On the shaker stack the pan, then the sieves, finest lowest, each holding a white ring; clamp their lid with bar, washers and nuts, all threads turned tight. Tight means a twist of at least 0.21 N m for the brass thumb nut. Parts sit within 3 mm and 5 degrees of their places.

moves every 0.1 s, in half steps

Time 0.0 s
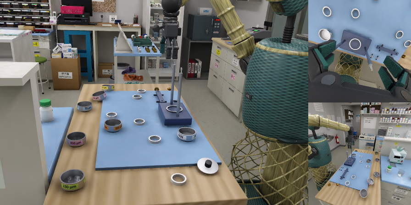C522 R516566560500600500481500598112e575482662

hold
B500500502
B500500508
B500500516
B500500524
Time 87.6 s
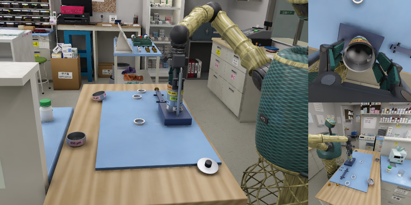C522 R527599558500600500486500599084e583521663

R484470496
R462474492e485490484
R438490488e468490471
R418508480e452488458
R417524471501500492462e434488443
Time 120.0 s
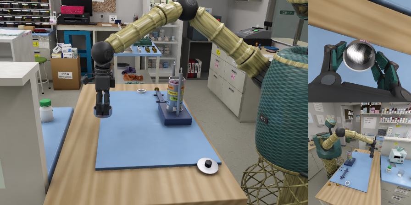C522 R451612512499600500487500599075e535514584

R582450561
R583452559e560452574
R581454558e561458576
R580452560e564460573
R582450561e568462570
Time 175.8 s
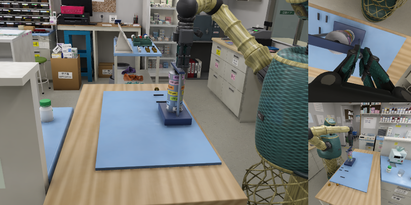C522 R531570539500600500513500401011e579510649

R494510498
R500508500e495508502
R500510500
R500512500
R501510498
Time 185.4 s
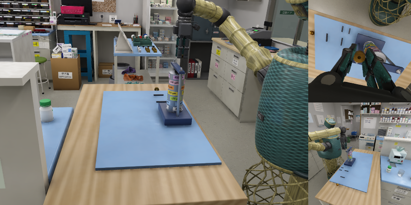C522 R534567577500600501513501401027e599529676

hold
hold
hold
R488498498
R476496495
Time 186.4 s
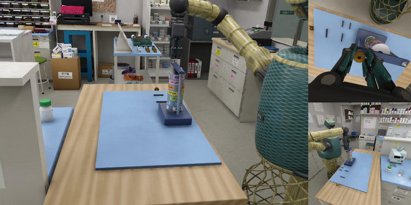C522 R526567576500600501513501401027e595527672

R501508498
R501510498
R500510500
R500510500
R501510498
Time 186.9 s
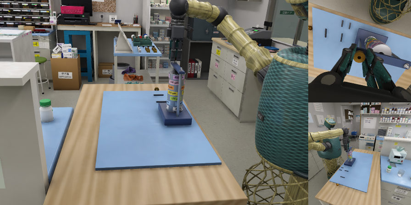C522 R526570576500600501513501401027e595528673

R499508497
hold
hold
R498500499
R498502499
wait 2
R501502498500544500500e503496499
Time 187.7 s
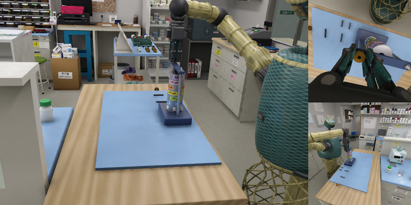C522 R526571576500600501509501400027e595528673

R501502498500588500500
R501500498499606502500
R500500500499608502500e518472492
R500500500498608499500
R500500500498608499500
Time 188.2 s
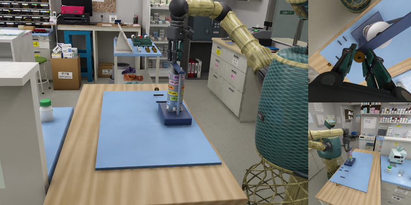C522 R525571575500600500423501437027e599521671

R502500501499610502500e522468487
R502500501499612502500
R502500501500612500500e523464483
R503500499500612500500
R504500500500614500490e526456476
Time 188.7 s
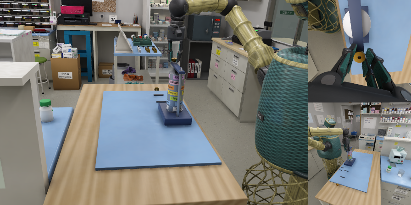C522 R525571576500600500406500534027e605511666

R504500500500612500500
R504500500500612500500e528452470
R504500500500614500500
R505500498500614500500e531446458
R505500498501612498500
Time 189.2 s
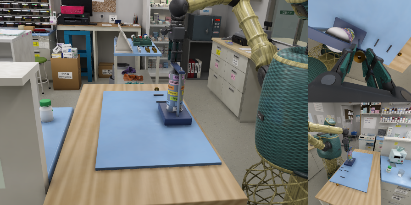C522 R525571576499600500483499598027e613498658

R505500498501612498500e533442446
R506500496500612500500
R506500496500610500500e527454450
R506500496500606500500e512476474
R504500495498602499500e503494493
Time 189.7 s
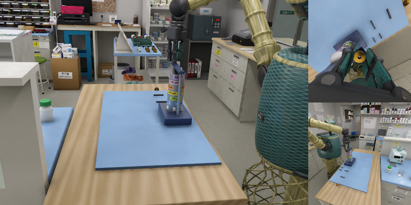C522 R525571576499600501574500567027e620486646

R504500495498602499500e498500499
R504500495498602499500e499502502
R504500495498602499500e499502504
R504500495497592501500e499502504
R502500494497556501500e499502502
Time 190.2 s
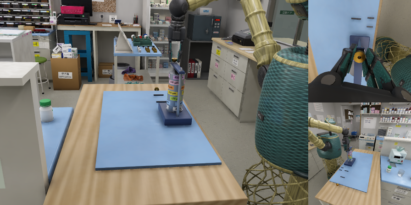C522 R526571576500600501599500486027e620486645

R502500494498520499500
hold
hold
R502500494500456500510e484528530
R502500494500412500509
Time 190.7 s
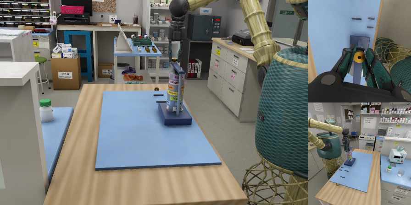C522 R526571576499600502600500503030e619488647

R502500494498396499500e465560559
R501500498499396497500
R500500500501396498500e465556547
R500500500500396500500
R502500501500396500500e471552536
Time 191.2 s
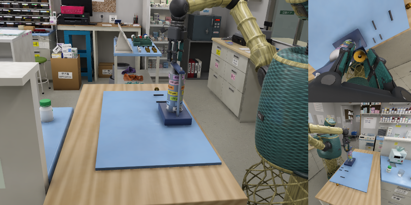C522 R526571576499600501554500584036e610502661

R502500501501396498500
R499500497501396498500e470546527
R499500497500396500500
R500500500500396500500e475540521
R501500498502396501500
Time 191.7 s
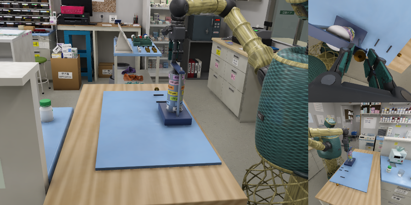C522 R526571576500600500460499592036e603514668

R501500498503396499500e477536515
R501500498501396498500
R500500500501396498500
R500500500500396500500e480532514
R501500498500396500500
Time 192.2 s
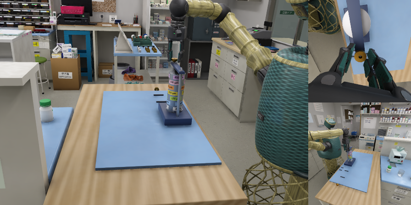C522 R526571576500600501404500528036e598523671

R501500498500396500500e481532510
R501500498501396498500
R501500498500396500500
R501498498502396501500e485526507
R500500500502396501500
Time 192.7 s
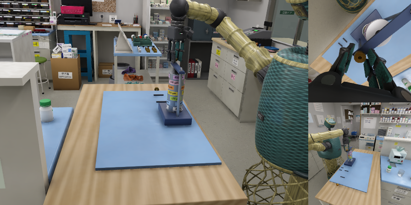C522 R526571576499600501429500430036e593530674

R498500499501396498500
R500500500501396498500e485524505
R501500498500396500500
R501500498500396500500
R501498498500396500500e484524503
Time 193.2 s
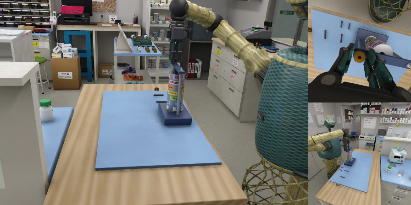C522 R526571576500600501518501402036e590536675

R501500498501410498486
R500500500500484500500
R500500500500564500500
R503498499500602500500e511482498
R503498499500608500500
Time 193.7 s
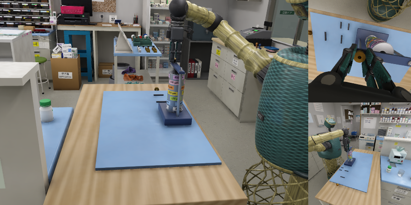C522 R525572576500600500494500400025e590537675

R503498499500610500496
R503498499500612500500e515476495
R502498501500610500500
R502498501500610500500
R502498501499612502500e517474494
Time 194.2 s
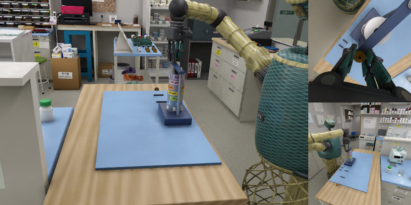C522 R525572576500600501412500452025e594530673

R502498501499610502500
R502498501500610500500
R502498501500612500500e518470492
R502498501500612500500
R502498501500610500500e519468488
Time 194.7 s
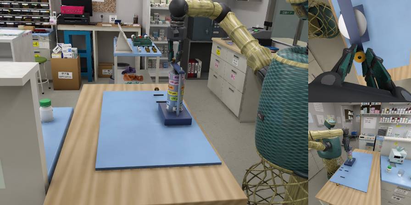C522 R525572576500600500413500549025e598522671

R502498501500610500500
R502498501500612500500e521466484
R502498501500610500500
R502498501500610500500e522460481
R502498501500610500500
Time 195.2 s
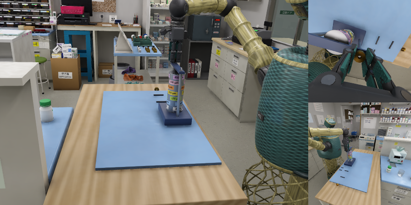C522 R525572576499600500495500600025e604513667

R502498501500612500500e526458476
R502498501500610500500
R502498501500610500500e529452468
R502498501500610500500
R502498501500610500500e532446461
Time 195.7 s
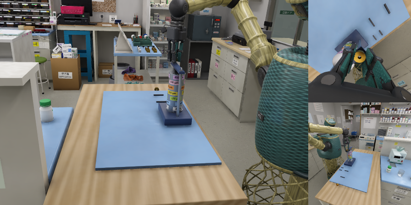C522 R525572576500600500582500558025e611501659

R502498501500610500500e531446456
R502498501500610500500e534442449
R502498501500608500500e535440441
R502498501502602501500e526456452
R502498501502568501500
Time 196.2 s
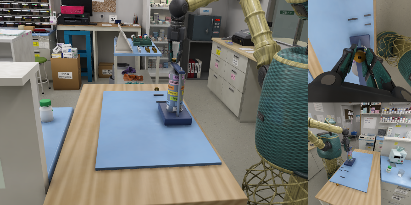C522 R525572576500600501594500467025e619487647

hold
hold
hold
R502498501500456500511e483530534
R502498501500412500500e469554559
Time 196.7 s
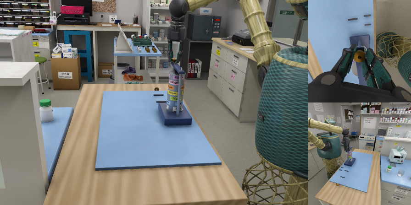C522 R526572576500600501599500483033e619488648

R502498501500394500500e467560560
R501500498500392500500e466558551
R500500496501392498500e466556545
R500500500503392499500
R500500500500392500500e470550534
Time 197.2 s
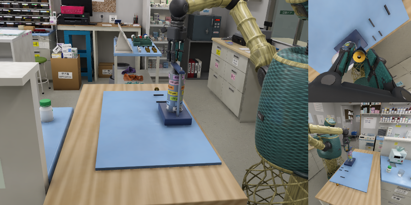C522 R526572576500600501567499575036e610503661

R501500498500392500500e470552534
R500500500501392498500
R500500500501392498500e474542522
R501500498500392500500
R501500498500392500500e476540519
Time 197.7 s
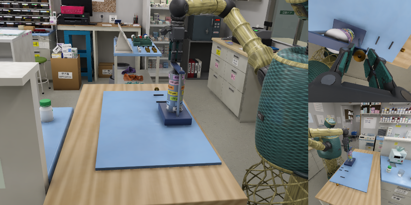C522 R526572576500600500472500596036e603515668

R501500498502392501500
R499500497502392501500e478536513
R501500498501392498500
R500500500501392498500
R501500498500392500500e481532512
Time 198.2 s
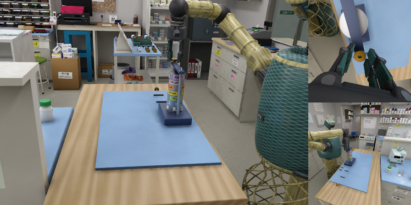C522 R526572576500600501404500527036e598524672

R501500498500392500500
R500500500503394499500
R501500498503392499500e482528508
R501500496500392500500
R501502498500392500500
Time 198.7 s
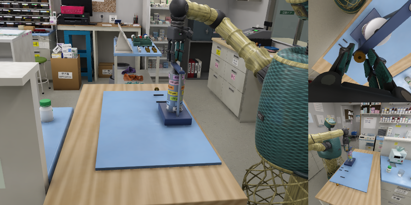C522 R526572576500600501426500433036e593532674

R500500500501392498500e485524505
R501498498501392498500
R499500497500392500500
R500500500500392500500e485526505
R502500501502392501500
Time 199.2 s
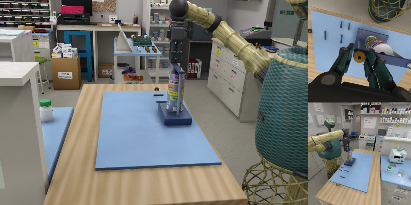C522 R526572576500600501517501401036e589538675

R501500498500406500486
R501500498500480500500
R501500498500562500500e503490497
R501498498500602500500
R501498498500610500500
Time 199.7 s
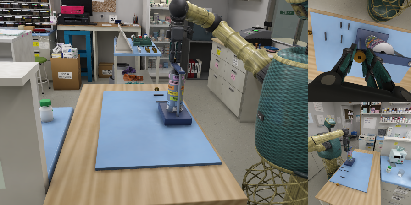C522 R526572576500600501494501400025e589538675

R503498499500610500496e514478497
R503498499500610500500
R502498501500608500500
R502498501499610502500e515478495
R502498501499610502500
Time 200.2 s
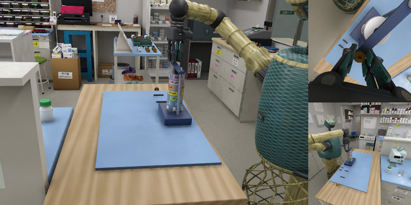C522 R525572576500600501412500453025e593531674

R502498501500608500500
R502498501500608500500e515474493
R502498501500610500500
R502498501500610500500
R502498501500608500500e517470489
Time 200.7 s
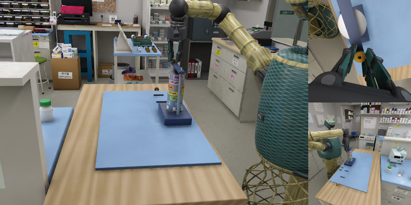C522 R525572576500600500413500549025e597524672

R502498501500608500500
R502498501500608500500e519468488
R502498501500610500500
R502498501500610500500e522462482
R502498501500608500500
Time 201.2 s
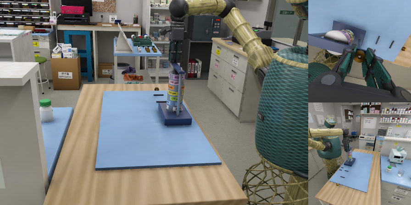C522 R525572576500600500496500600025e603515668

R502498501500608500500e523460479
R503498499500610500500
R503500499500608500500e526454471
R503500499500608500500
R503500499500608500500e529452464
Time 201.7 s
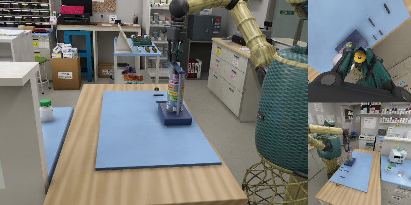C522 R525572576500600500582500557025e610503661

R501500498500608500500
R501500498500610500500e530446454
R501500498500610500500
R501500498500600500500e531444445
R500498500500564500500
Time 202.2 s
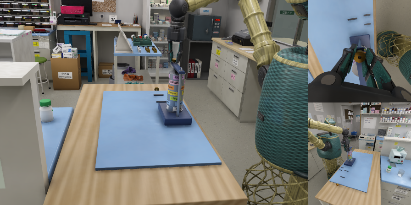C522 R525572576500600500594500466025e618489649

hold
hold
hold
R501498498502456501511e485526529
R501498498502410501500
